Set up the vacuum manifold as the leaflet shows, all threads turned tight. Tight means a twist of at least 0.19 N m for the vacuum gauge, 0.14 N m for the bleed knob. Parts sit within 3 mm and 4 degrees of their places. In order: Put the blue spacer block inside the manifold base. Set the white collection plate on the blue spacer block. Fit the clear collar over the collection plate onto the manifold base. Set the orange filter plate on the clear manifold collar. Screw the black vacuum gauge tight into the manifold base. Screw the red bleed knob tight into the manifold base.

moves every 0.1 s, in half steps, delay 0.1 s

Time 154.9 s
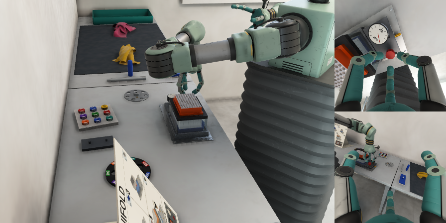C530 R592600634412507453457530585142t500418647i571541647m429541647e686645634 L528650555498600499472500596036t500526646i522487646m477487646e503594491

L505498497503400495500t500489500i490506500m510506500
L503498497503362495500t500489500i490506500
L503498497500356498500t500489500i490506500m510506500
L500498498500356500500t500497499i495503498m505502498e496476501
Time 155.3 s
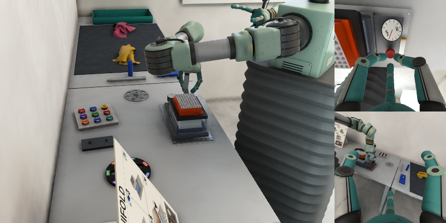C530 R592600634412507453457530585142t500418647i571541647m429541647e686645634 L529650555501600500423500564017t500516646i514492647m485492647e502591490

L502496499500356500500t500498500i497501500m503501500
L502498499500356500500t500497499i496502498m504502498
L500498498500356500500t500492497i491505495m509506495
L500498498500354500500t500501500i499501500m501501500
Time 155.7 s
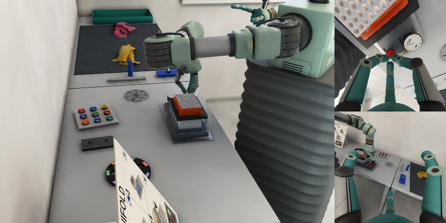C530 R592600634412507453457530585142t500418647i571541647m429541647e686645634 L529650555500600500402500481006t500511646i509495645m491494645e501586490

L500496498500354498500t500498499i496503498m504502498
L502496499500354498500t500502502i503498503m498498503e499482504
L502498499498356500500t500498499i498501499m502501499
L500498498498356500500t500493497i491505495m508505495
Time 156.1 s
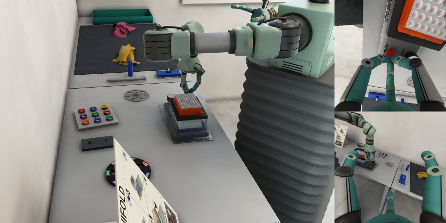C530 R592600634412507453457530585142t500418647i571541647m429541647e686645634 L529650555501600501454501411003t500510646i508496646m492496646e501581491

L500498498500356500500t500501501i502499501m498499501
L500498498500354500500m497498502
L502500499500354500500
L502506499500354500500
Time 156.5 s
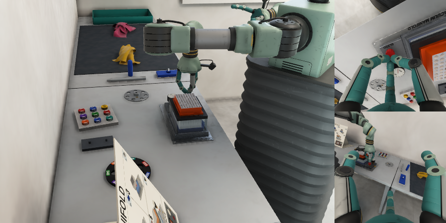C530 R592600634412507453457530585142t500418647i571541647m429541647e686645634 L529650555500600500541500409004t500510646i509495646m491495646e501577492

L500516498500356500500
L500526498500356498500
L500530498500372498500
L502522499500452500500
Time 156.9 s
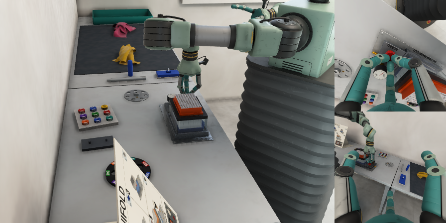C530 R592600634412507453457530585142t500418647i571541647m429541647e686645634 L529653555501600500597500474006t500511647i509495646m491495646e501574494

L503512497500546500500e500526498
L501512496500614500500
L501512496500638500500
L501512496500644500500i501500501
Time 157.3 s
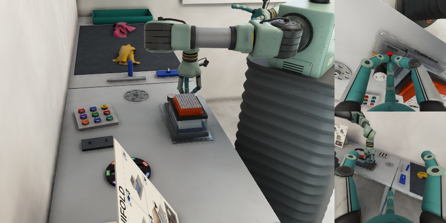C530 R592600634412507453457530585142t500418647i571541647m429541647e686645634 L529654555500600501588500452005t500510646i509495646m490495646e501576494

L500512498500644500500
L500512498500644500500t500501501m501499501
L500512498500644500500i502499501
L500512498500644500500t500501501
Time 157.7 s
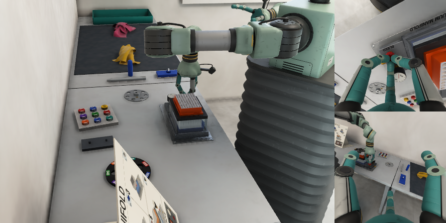C530 R592600634412507453457530585142t500418647i571541647m429541647e686645634 L529654555500600500520500402005t500511646i508495646m490496646e501579493

L500512498500644500500i502499501m501498501
L500512498502644500500t500501501
L500512498502644500500i502498501m500497501
L502512499500644500500
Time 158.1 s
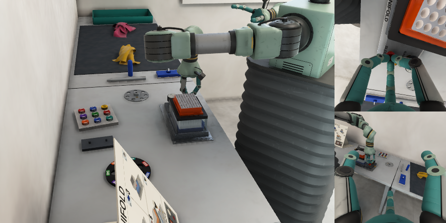C530 R592600634412507453457530585142t500418647i571541647m429541647e686645634 L529654555500600500438500422005t500511646i509496646m491496646e501582492

L502512499500642500500e505538497
L502512499500644498500t500501502i502498502e505538495
L502512499500644498500m499496502e506540493
L504512499500644498500
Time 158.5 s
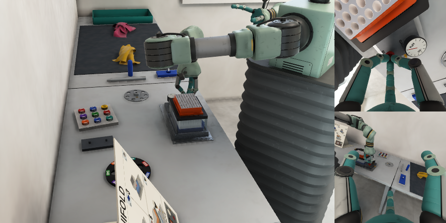C530 R592599634412507453457530585142t500418647i571541647m429541647e686645634 L528654555500600500400500497005t500510646i510495646m492495646e502586491

L504512499500644500500t500503501
L505512497500644500500t500503501i502498501
L505512497500644500500m498497501
L505512497500644498500t500503501
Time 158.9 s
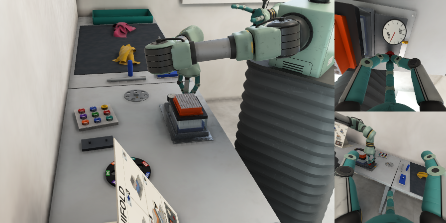C530 R592600634412507453457530585142t500418647i571541647m429541647e686645634 L529654556500600500433499574005t500510647i510495647m492495647e502590490

L503512497500644498500t500504501m497497501
L503512497500644500500i501498502
L503512497500644500500t500504502i501499502m497498502e510542501
L503510497500644500500t500504502m497498502
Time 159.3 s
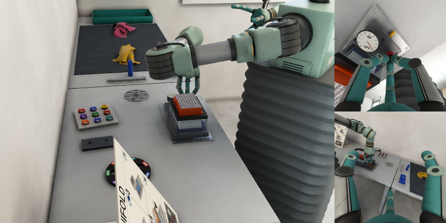C530 R592600634412507453457530585142t500418647i571541647m429541647e686645634 L529654556500600501514499599005t500510646i509494646m491494646e503594490

L503508497500636500500
L503508495500594500500t500504502
L503508497498548500500
Lm497497502
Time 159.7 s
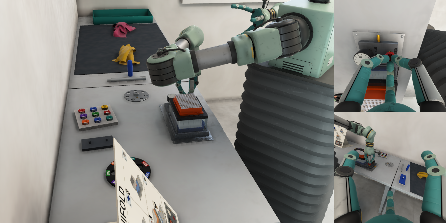C530 R592600634412507453457530585142t500418647i571541647m429541647e686645634 L529654556500600501575500566005t500511646i508494646m491495646e504599490

Lt500504502i503500502
L503508495500502498500i504500502
hold
hold
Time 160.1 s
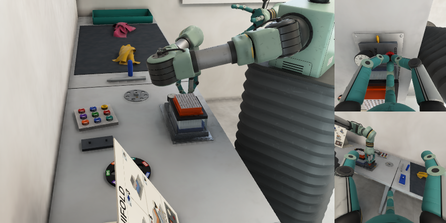C530 R592600634412507453457530585142t500418647i571541647m429541647e686645634 L529654556500600501577500564005t500511647i508494647m491495646e504599490

L503494497498452500500
L503484497498402500500t500504502i505500502
L501482496498366500500t500503501
L501486496500358500500t500498499i499500499m501501499
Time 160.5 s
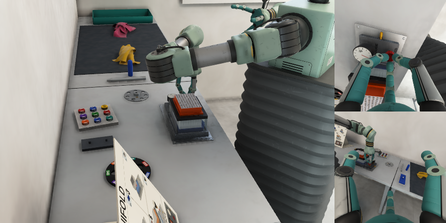C530 R592600634412507453457530585142t500418647i571541647m429541647e686645634 L529653556500600500550500587012t500514648i512494648m488492648e503597490

L501494496500356500500m502502499
L502496499500354500500t500497499i497500499m502502499
L500498498500354500500i498500499e497478505
L500498498500354500500
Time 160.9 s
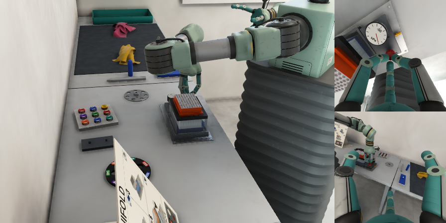C530 R592600634412507453457530585142t500418647i571541647m429541647e686645634 L529652555500600500464500593008t500512647i510494647m490494647e502591490

L500498498500356500500
L502496499500356500500
L502498499500356500500
L502498499500354500500
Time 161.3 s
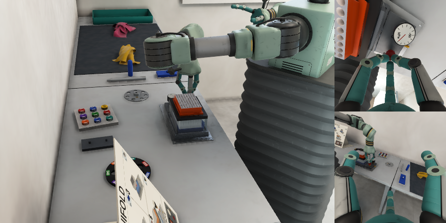C530 R592600634412507453457530585142t500418647i571541647m429541647e686645634 L529652555500600500405500530006t500511647i509494647m490494647e501586491

L500498498500354500500
L500496500500354498500
L500498498500356498500
L500498498500356498500e500486506
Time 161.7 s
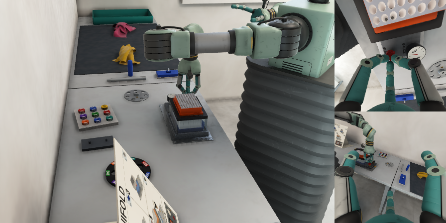C530 R592600634412507453457530585142t500418647i571541647m429541647e686645634 L529652555500600501417501444006t500511647i509494647m490494647e501581492

L502498499498354500500
L502498499498354500500
L500498498498354500500
L500498498500356500500
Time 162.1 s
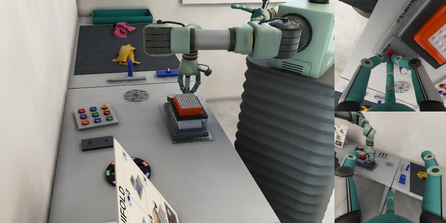C530 R592600634412507453457530585142t500418647i571541647m429541647e686645634 L529652555500600500492500400006t500511647i509494647m490494647e501578493

L500498498500356500500
L502502499500356500500
L502512499500354500500
L502522499500370500500
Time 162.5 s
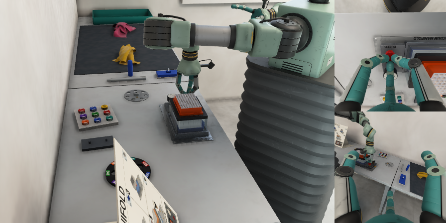C530 R592600634412507453457530585142t500418647i571541647m429541647e686645634 L529653555500600500573500431006t500511647i509494647m490494647e501573494

L500520498500454500500
L501512496500548500500
L500512498500618500500e498534493
L501512496500640500500
